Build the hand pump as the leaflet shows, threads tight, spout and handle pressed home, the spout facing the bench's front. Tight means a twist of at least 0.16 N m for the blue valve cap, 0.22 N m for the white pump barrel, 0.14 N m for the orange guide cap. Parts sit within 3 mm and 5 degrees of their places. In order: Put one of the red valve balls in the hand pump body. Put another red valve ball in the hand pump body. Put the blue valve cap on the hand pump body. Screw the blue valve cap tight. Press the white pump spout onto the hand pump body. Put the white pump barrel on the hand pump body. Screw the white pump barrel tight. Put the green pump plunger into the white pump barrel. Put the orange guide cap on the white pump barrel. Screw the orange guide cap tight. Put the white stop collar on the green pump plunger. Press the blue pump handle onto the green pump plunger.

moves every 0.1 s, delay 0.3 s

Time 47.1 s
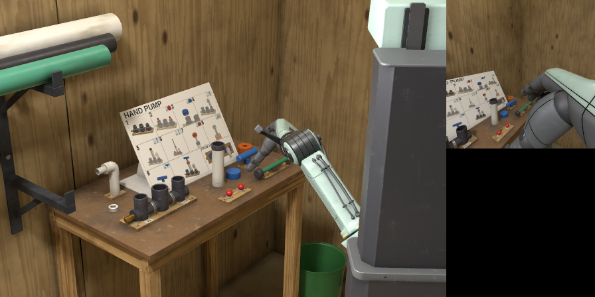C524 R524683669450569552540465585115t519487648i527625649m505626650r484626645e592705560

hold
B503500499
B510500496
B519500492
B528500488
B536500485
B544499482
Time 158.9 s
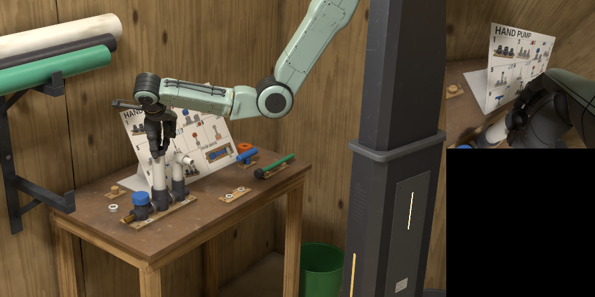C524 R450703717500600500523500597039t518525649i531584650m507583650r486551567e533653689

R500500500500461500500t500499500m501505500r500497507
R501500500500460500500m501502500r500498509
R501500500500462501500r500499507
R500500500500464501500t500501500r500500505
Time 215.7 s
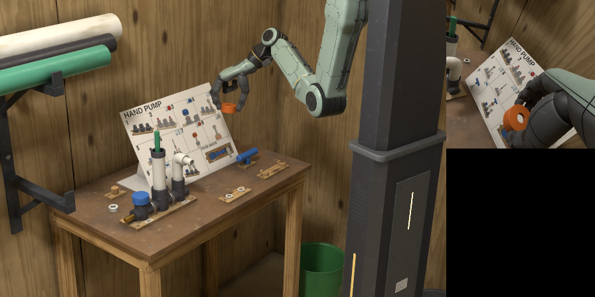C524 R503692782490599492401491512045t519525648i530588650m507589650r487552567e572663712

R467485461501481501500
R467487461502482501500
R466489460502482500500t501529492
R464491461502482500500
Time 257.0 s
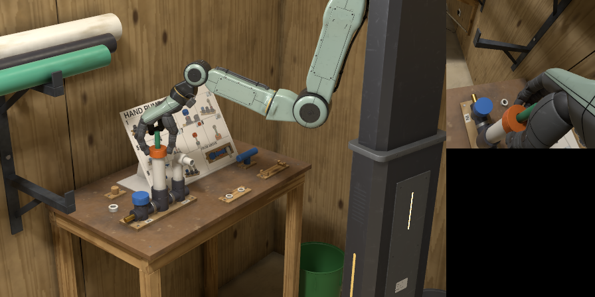C524 R450703717500600499401500513045t520523648i531587650m508587650r486551568e561664697

R500500501500527500500t506526494r500501500
R500500501500523499500
R500500501501520499500t509526494i497489497
R500500501501519499500t513526495
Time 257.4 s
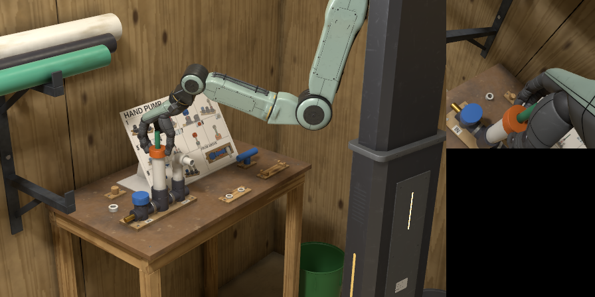C524 R450703717500600500417500555045t517523648i532586650m509587650r486551567e561664694

R501500502500519499500
R500499500499519500500t516526495
R498500499500520500500t517526494i497488497m499490497
R497500498500520500500
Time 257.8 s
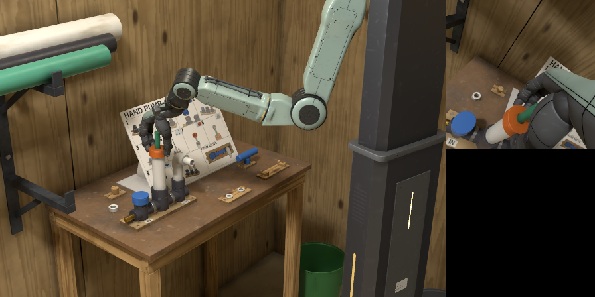C524 R450703717500600500438500578044t512523648i532586650m509587650r486552567e557663692

R496499497500514500500t519526494i498487497m499493498
hold
R494499498t522525494i497486497
hold
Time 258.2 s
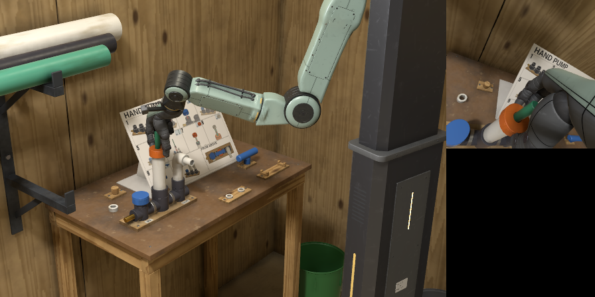C524 R451703718500600500462500593041t511525647i531587649m508582648r486552567e551661691

Rt518524495
R495499498499502500500t510511499i499493499m500497499
R496500499t500499500i501500500m501500500
R498500500m500501500
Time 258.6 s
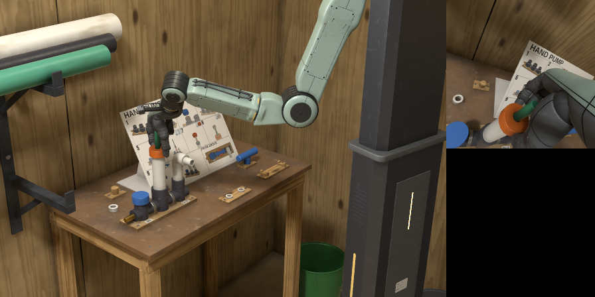C524 R451703718500600501466499594040t511525647i531587649m507582648r486552567e550661691

R500500500i500501500
R500499500t502500500i500501500m500501500
R500497500t502499500i500502500m500502500
R500492500t503495500i500506500m500506500r500499501
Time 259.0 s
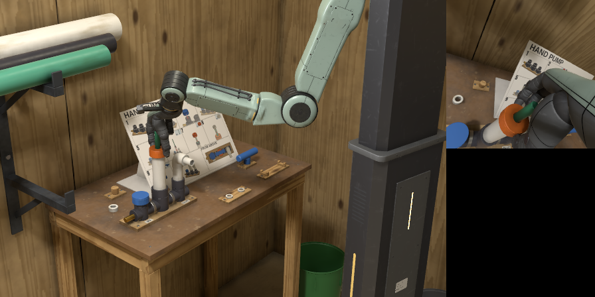C524 R451703718500600500467500594043t509523647i532588650m508583649r486552567e550661691

R500486500t507495501m500508501r500498506
R500479500t509497501i499503500r500497508
R500473500t506500501i499500500m501504501r500497508
R500470500r500499506
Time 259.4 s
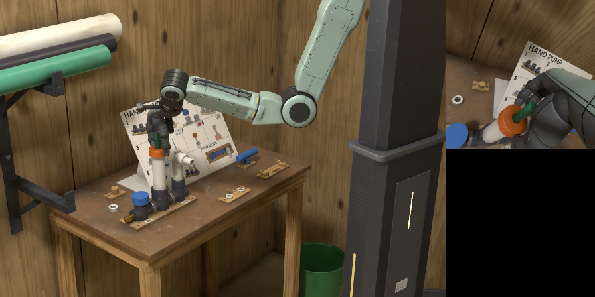C524 R451701718500600500467500594048t510521647i532591650m507586649r486552568e550661691

R500470500t501501500r500500504
R500476500m500501500
R500484500t501500500
R500491500
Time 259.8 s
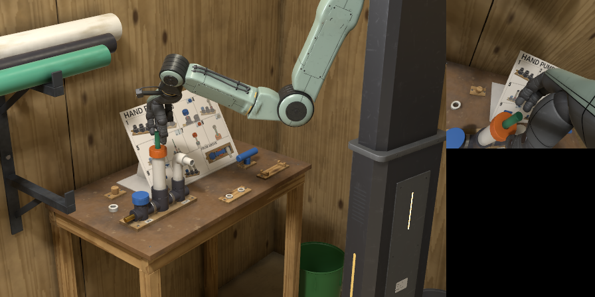C524 R451690718500600500467500594055t518518648i531593650m508592650r486548577e547660691

Rr500500501
hold
hold
R499500500
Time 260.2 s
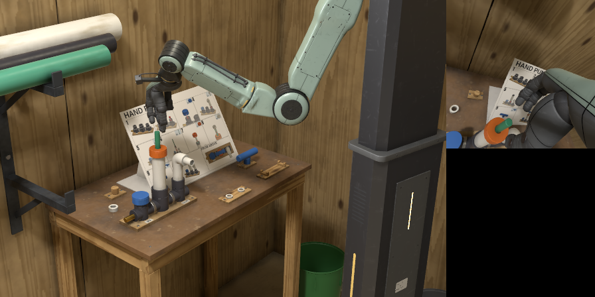C524 R451682718500600500467500594055t519519648i531593650m508593650r486549579e544659691

R496498500t500504500i500497500m500496500
R491497501501500500500t500505500i500495500m500495500
R482499501m500495500
R472503502502500501500t500504500i500496500m500496500
R465511503i500497500
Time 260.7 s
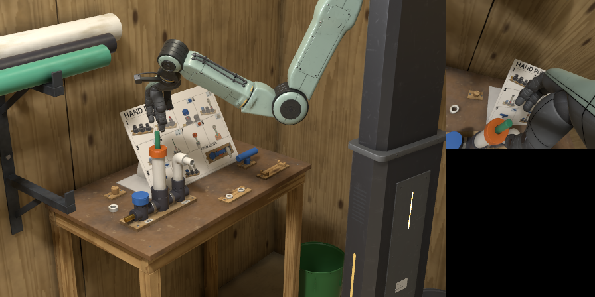C524 R450682718500600500467500594054t519519648i531593650m508592650r486549580e543658691

R461519502502499501500t500499500i500501500m500499500
R461525502501497501500t501510499i500495500m500494499r500500498
R464529501500496501500t500500501i500499500m500499500r501500500
R467532501500495501500t500504500i500498500m500498500
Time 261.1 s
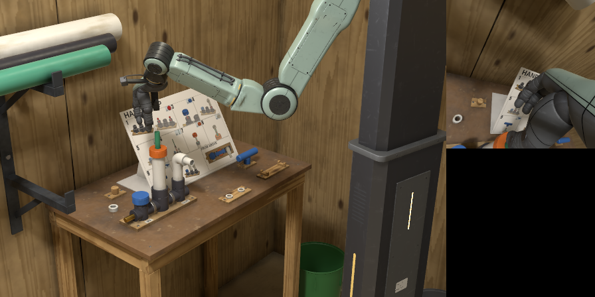C524 R439684719500600502467498594043t519525648i531587650m508586650r486549580e535654691

R469534500499493501500t500497500i500501500m500503500r500500501
R474533499498492501500t500499500m500502500
R480529500498493501500
R487522500498495501500
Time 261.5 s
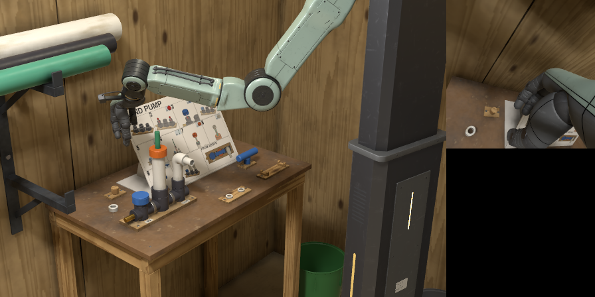C524 R423696719501600503462497592038t520528649i531585650m508584650r487549580e524648691

R494513499499496501500
R498506500
R500502500
hold
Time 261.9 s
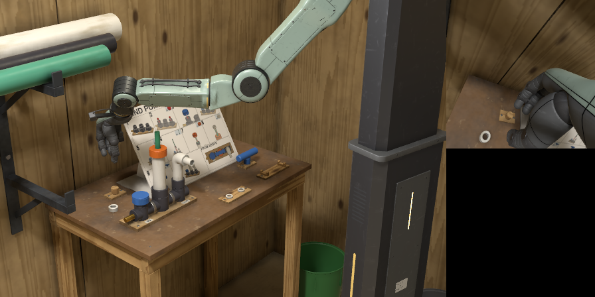C524 R413709719501600500453500588040t519527649i531586650m508586649r486549580e517643692

hold
hold
R500504500e500503500
R500510500e500510500
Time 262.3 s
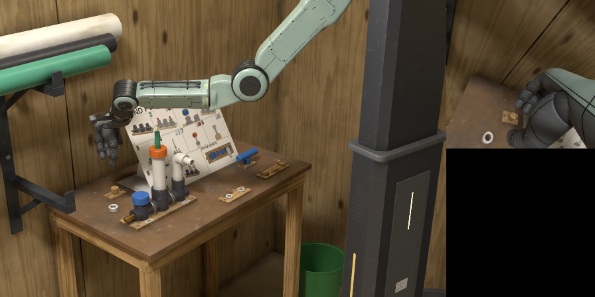C524 R413711719500600500451500587040t519527649i531586650m508586649r486549580e517643693

R501517500e500518500
R500523500e500521500
R500527500e499520500
R500523500e499519500
R500518500e500519500
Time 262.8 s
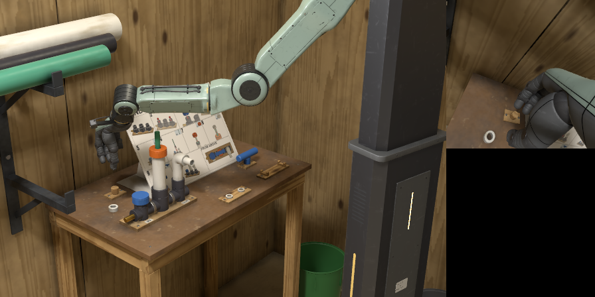C524 R413715719500600500451500587040t519527649i531586650m508586649r486549580e517647693

R500517500e500520500
R500519500e500520500
R500520500e500520500
R500519500e500520500
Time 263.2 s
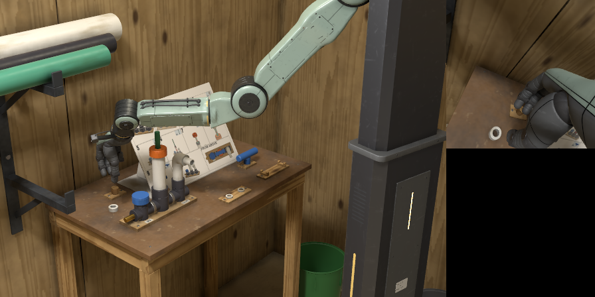C524 R413726719500600500451500587040t519527649i531586650m508586649r486549580e516655693

R500520500e500520500
R500518500e500520500
R500513500e501521500
R501507500e501514500
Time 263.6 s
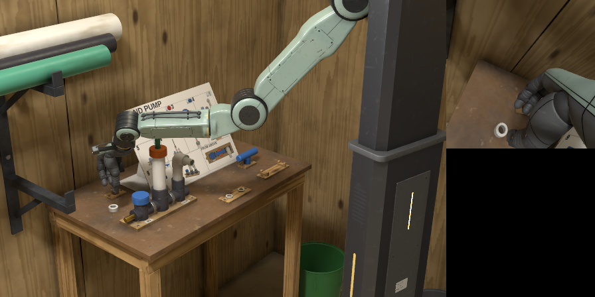C524 R413734719500600500451500587040t519527649i531586650m508586649r486549580e516664693

hold
hold
R500500500
hold
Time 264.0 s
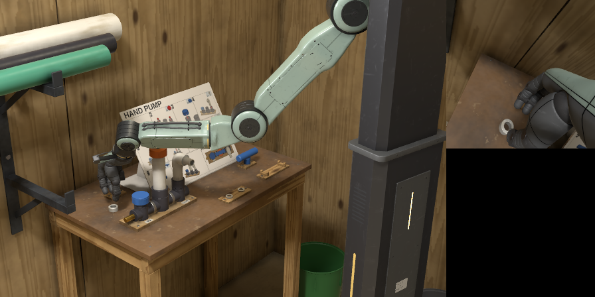C524 R413741719500600500451500587040t519527649i531586650m508586649r486549580e517673693

hold
R500503501
R500507501
R500512501
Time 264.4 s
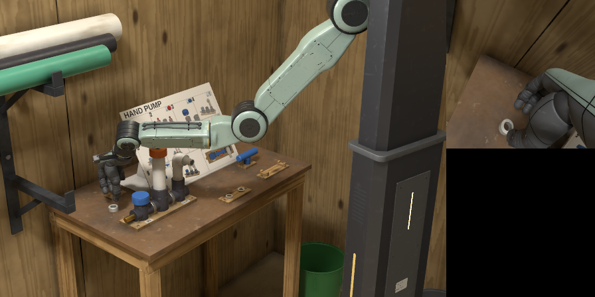C524 R413740719500600500451500587040t519527649i531586650m508586649r486549580e517672693

R500518500
R500519500
R499516500
R500511500
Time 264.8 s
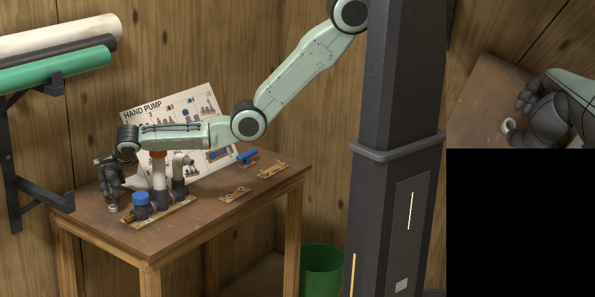C524 R413745719500600500451500587040t519527649i531586650m508586649r486549580e516672693

R501506500
R500502500
hold
hold
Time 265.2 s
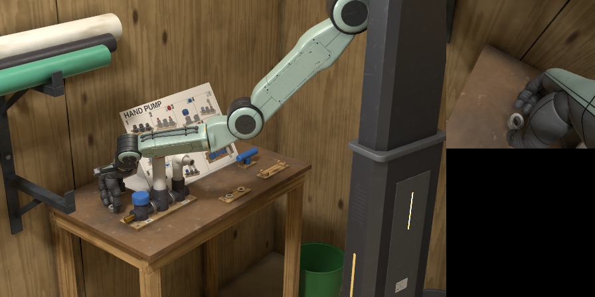C524 R412751719500600500451500587040t519527649i531586650m508586649r486549580e514670693

Rt500503500i500498500m500498500
R501501500t500505500i500496500m500496500
Rt500505500i500496500m500496500
Rt500504500i500496500m500496500
Rt500504500i500496500m500496500
R500501500t500504500i500496500m500496500
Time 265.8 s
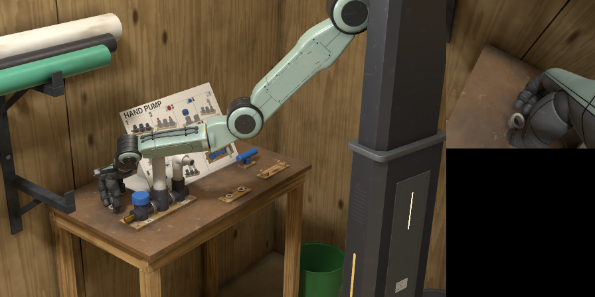C524 R412751719500600500451500587036t520529649i531584650m508584649r486549580e514670693

Rt500504500i500496500m500496500
R500501500500501500500t500504500i500496500m500496500
Rt500499500i500496500m500499500
R500501500500500500500t500505499i500499500r500500499
